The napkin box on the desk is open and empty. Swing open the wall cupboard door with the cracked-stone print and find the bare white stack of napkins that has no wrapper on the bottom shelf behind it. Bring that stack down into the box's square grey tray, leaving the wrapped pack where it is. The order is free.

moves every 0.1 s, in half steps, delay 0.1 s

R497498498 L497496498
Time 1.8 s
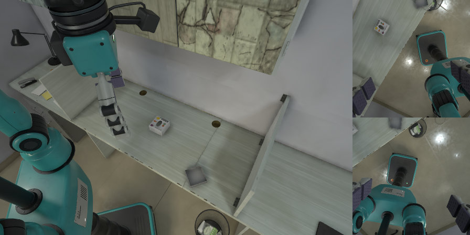C552 R469569310500600500523500403116e388553267 L438568394500600500523500403116e358552348

hold
R497500498 L497500498
R497508498e502510501 L497508498e502510501
R497520498e503524502 L497522498e502524501
R497536498e503540502 L498536496e502540501
R498550496e500550500 L498550496e500550500
R499562497e495554497 L499562497e495554497
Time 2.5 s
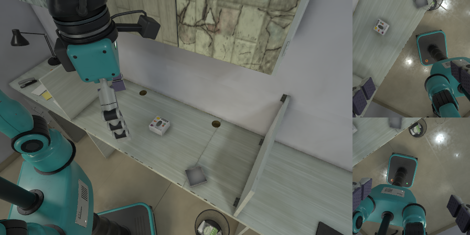C552 R469573310500600500523500403116e388556266 L437572394500600500523500403116e358555348

R499560497e497554498 L497560498e497554498
R497554498e498554499 L497554498e498554499
R497550498e502554501 L497550498e502554501
R497550498e502554501 L497550498e502554501
R497550498e502554501 L497550498e502554501
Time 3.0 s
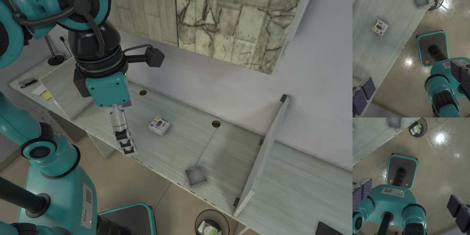C552 R469586310500600500523500403116e387567266 L438584394500600500523500403116e357567348

R497550498e502554501 L497550498e502554501
R497550498e502554501 L497550498e502554501
R497552498e502554501 L497550498e502554501
R497552498e502554501 L497550498e502554501
R497552498e502554501 L497550498e502554501
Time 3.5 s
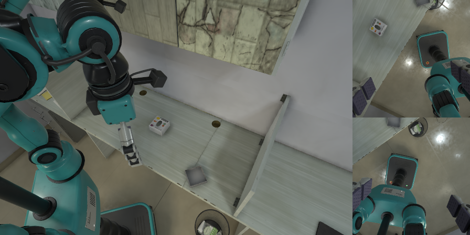C552 R469597310500600500523500403116e387579266 L437596394500600500523500403116e357578348

R497550498e502554501 L498550499e502554501
R497546498e505554503 L499546497e505554503
R497538498e511554505 L498538496e510554506
R499524497e511542505 L498524496e508540505
hold
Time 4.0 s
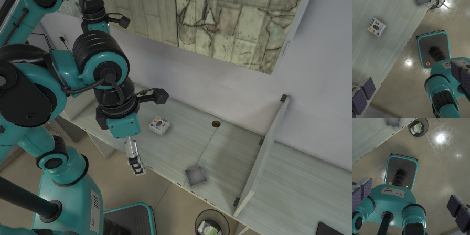C552 R469608310500600500523500403116e387590266 L438607394500600500523500403116e358589348

hold
hold
hold
R494498491 L500500500503498495500
R492498483 L508502503507494488500
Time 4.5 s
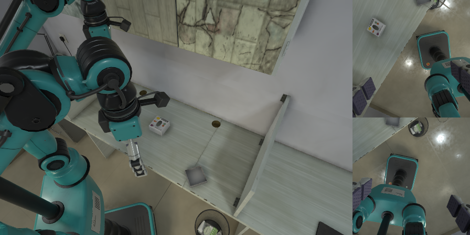C552 R469609310500600500523500403116e388593267 L438608394500600500523500403116e358592348

R486498465 L517506506512490477500
R481498448 L528510508518484464500
R477498438 L537514512521480452500
R478498437 L544516513525476442500
R483498449 L548516518523476437500
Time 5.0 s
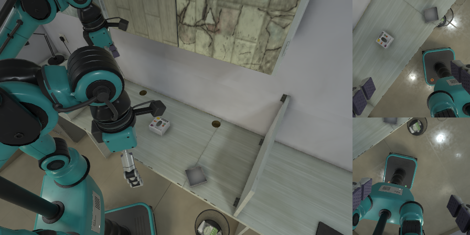C552 R467609303500600500523500403116e383592264 L442610396517598510531504405116e350593343

R487498464 L551518520523474434500
R494498480 L553518524519476432500
L553518524519476429500
L552518526515478427500
L551518525514480429460
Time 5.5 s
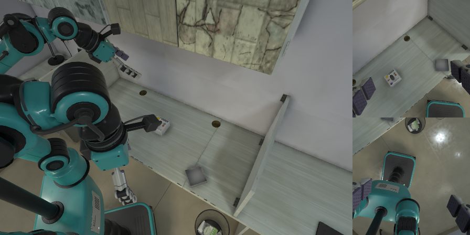C552 R465609296500600500523500403116e379592262 L454615400555578530549499413116e331598333

L551518525512484428460
L551518527511486426460
L553520529509488425500
L550520529507490424469
L550520529506492426500
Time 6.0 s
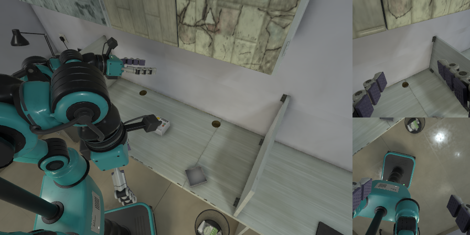C552 R465609296500600500523500403116e379592262 L465619406581538544554479419076e320604327

L549518531506494426500
L548520533506496426500
L548520533506500426500
L545522533505504428500
L546520531505506432500
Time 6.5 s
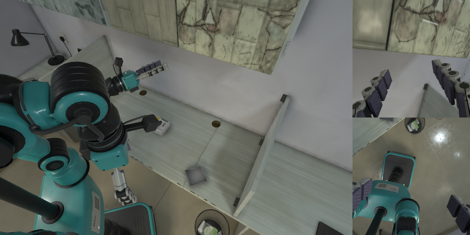C552 R465609296500600500523500403116e379592262 L477624413587489548539456419070e334597335

L544520532507508436500
L542522531509510437500
L541522533509512437500
L544524535510514435500
L548524537511516434500
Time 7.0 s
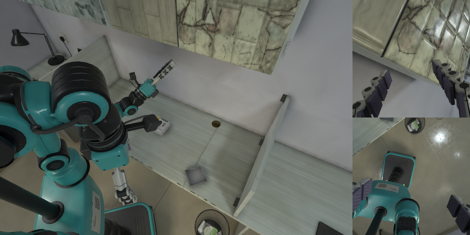C552 R465609296500600500523500403116e379592262 L487628420573446541510449415070e378595359

L548528540514518433500
L550528541516520432500
L547530541520522435500
L545528540522524436500
L543528541525526438500
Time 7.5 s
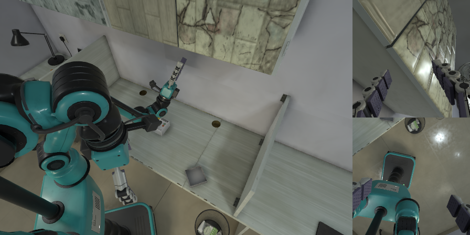C552 R465609296500600500523500403116e379592262 L498634429543413525475462411070e413618380

L538526538526526440500
L529522530526522448500
L518514521521518459500
L508506510514512474500
L502500501508508484500
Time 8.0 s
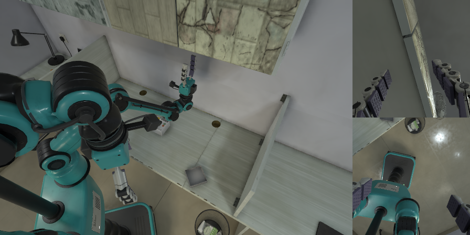C552 R465609296500600500523500403116e379592262 L506640437507400504450493414070e429647391

L498496496
hold
R498498496
hold
hold
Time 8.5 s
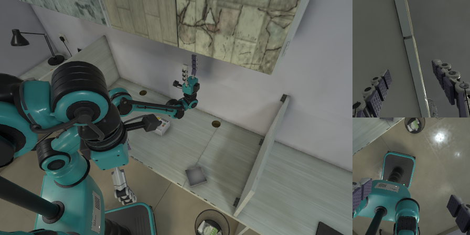C552 R465609296500600500523500403116e379592262 L506641438500400500447500415070e430652392

hold
hold
R496496495 L496494495
R494494494 L496492495
hold
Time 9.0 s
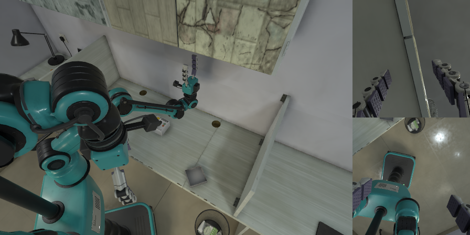C552 R465609296500600500523500403116e379592261 L506641438500400500447500415070e430651392

hold
hold
hold
L497490498500500500478
L495484497
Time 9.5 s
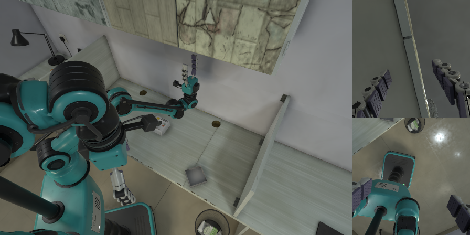C552 R464609296500600500523500403116e378592261 L506640437500400500447500415070e430651391

L494472494
L494462494
L494452494502500501500
L494444494
L496444495
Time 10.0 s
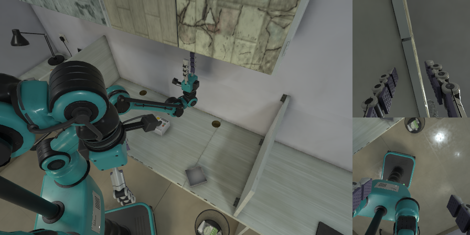C552 R464609296500600500523500403116e378592261 L505635437500400500447500415048e429647391

L496450495
L498462496
L498472496
hold
hold
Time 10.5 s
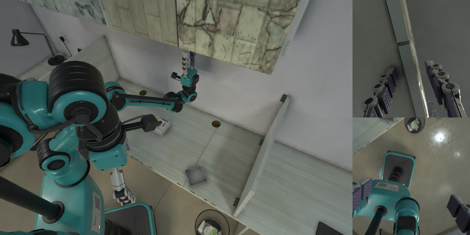C552 R464609296500600500523500403116e378592261 L505626437500400500447500415048e426641389

hold
L497496498500500500460
L497496498500500500460
L497496498500500500460
L498494496500500500460
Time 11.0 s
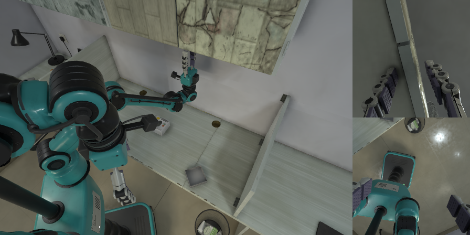C552 R464609296500600500523500403116e378592261 L505626437501400500447500415044e426640389

L498494496500500500476
hold
hold
L495494492500498500500
L491494485500494500500
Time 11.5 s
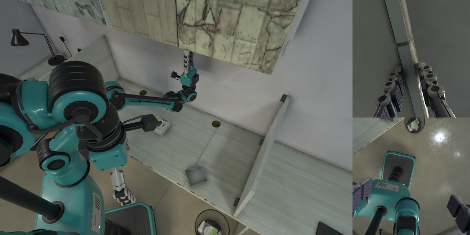C552 R464609296500600500523500403116e378592261 L505626437500400500447500415022e426640389

L482494472500490500500
L473494457501484498500
L464494437501478498500
L461494423501474498500
L458494410501470498500
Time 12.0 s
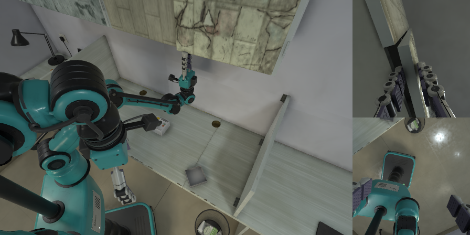C552 R464609296500600500523500403116e378592261 L502626431501400500454499411022e425636387

L458494398501466498500
L460494387501462498500
L464494381503462499500
L472494376503460499500
L477494375503460499500
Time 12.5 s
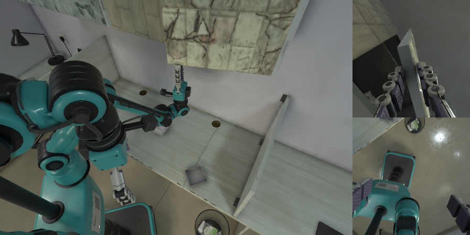C552 R464609296500600500523500403116e379592261 L493626411500400501478499402022e422626378

L485494373503460499500
L493494373500460500500
L502494373500460500500
L508494375500462500500
L516494377502462501500
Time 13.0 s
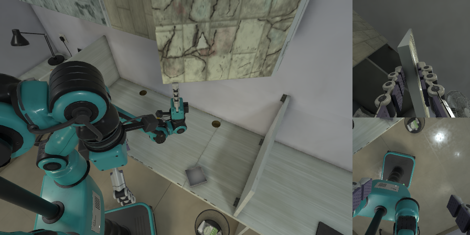C552 R464609295500600500523500403116e379592262 L491626384500400501508499400022e422621365

L523494377502460501500
L529494379502460501500
L538494380502460501500
L545494384502460501500
L551494385502460501500
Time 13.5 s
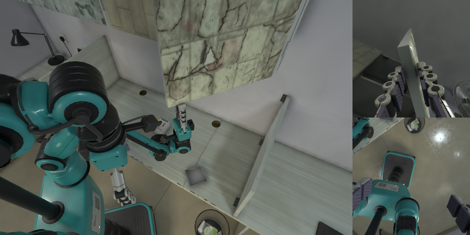C552 R465609295500600500523500403116e379592262 L496626359500400501536499407022e424621353

L557494390502460501500
L564494394500460500500
L570494400500460500500
L575494403500460500500
L580494411502462501500
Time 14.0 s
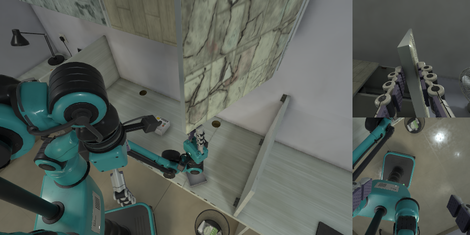C552 R465609295500600500523500403116e379592262 L508626336500400501562499422022e429627342

L582496419502462501500
L577496430502466501500
L569496442502470501500
L559496455499476502500
L547496466499480502500
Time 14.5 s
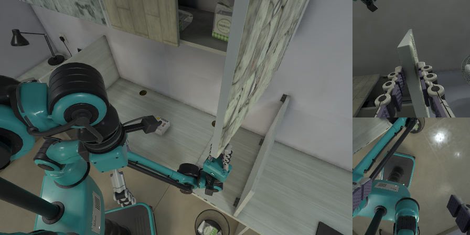C552 R465609295500600500523500403116e378592261 L525626318500400500581500441022e436639335

L533496478499486502500
L522496488500490500500
L510496495
hold
hold
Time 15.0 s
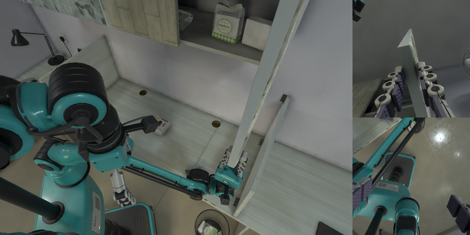C552 R465609295500600500523500403116e378592261 L532626313500400500587499450022e439647332

hold
hold
hold
hold
L497496508
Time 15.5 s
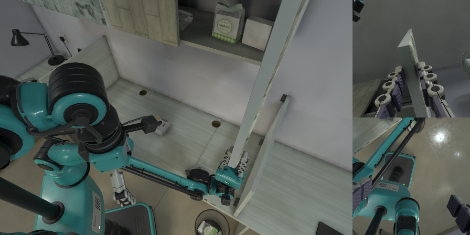C552 R465609295500600500523500403116e378592261 L533626313500400500587499450022e439647332

hold
hold
hold
hold
L497496508499500502533
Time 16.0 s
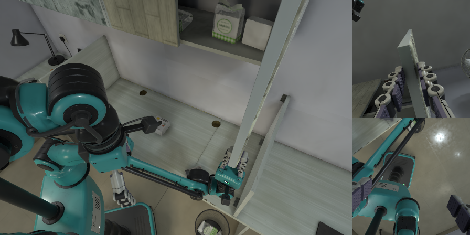C552 R465609295500600500523500403116e379592261 L533626313500400500587500450022e439647332

hold
hold
hold
hold
hold
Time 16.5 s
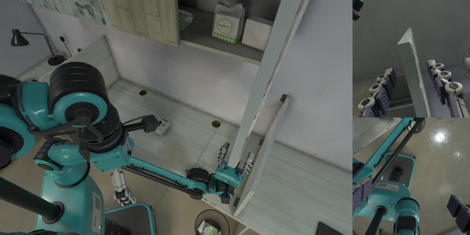C552 R465609295500600500523500403116e379592262 L533626314500400501587500450055e439646332

L496500500
L494508501
L491524506499500502500
L489544514495498504500
L484556537486498510500
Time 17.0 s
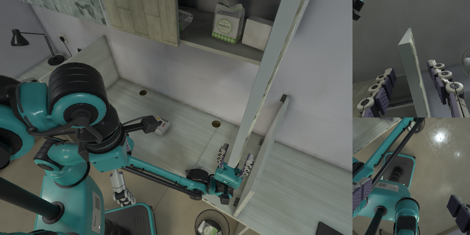C552 R465609295500600500523500403116e378592261 L532627314501400501587500450055e439647332

L477558566476496520500
L476540603464494532500
L475516633454492540500
L480490653446494544540
L484472660442494547540
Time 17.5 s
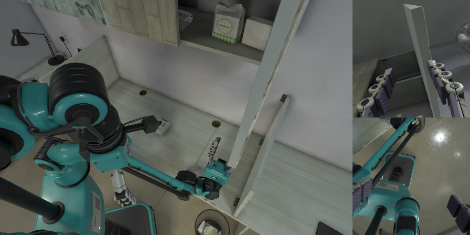C552 R465609295500600500523500403116e378592261 L529638329517403519588506452055e436641333

L494458659442496547540
L505450657442498547539
L515442653441502545500
L521436648439504544500
L528430643437506543500
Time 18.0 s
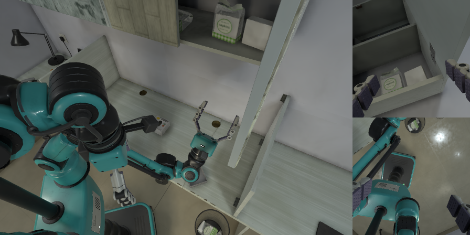C552 R465609295500600500523500403116e379592262 L529630362545429554585515450105e419616339

L534424637438508539500
L543418631438510534500
L552416625437510529500
L559416617440510524500
L564422609447510516500
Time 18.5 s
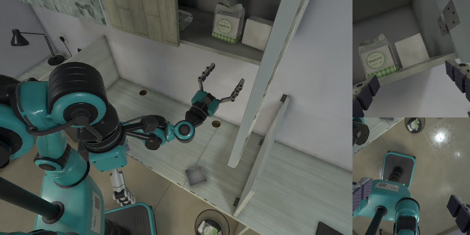C552 R464609295500600500523500403116e379592262 L538615390562473574578513439105e397601347

L567436601460510511500
L567454592473508505500
L560470580485504502500
L550482567
L534488547
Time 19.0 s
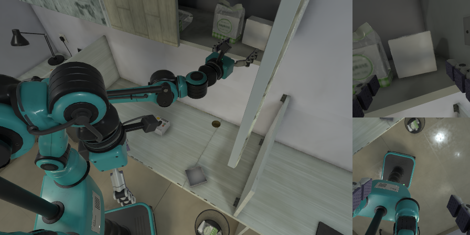C552 R465609295500600500523500403116e379592261 L552604411568500574574500432105e402604353

L519492526
hold
hold
L497496501
L497496501
